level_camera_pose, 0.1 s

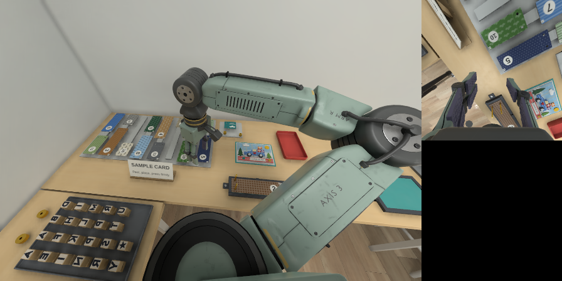R -43 404 311, 0 100 0, 57 0 82, 60. Base. Head -4 48. Camera 1334, 0 74 67, 100 0 0
R489601328500600500557500582060 B500500500 E500500

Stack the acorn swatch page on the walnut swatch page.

R474602334500600501569499572060
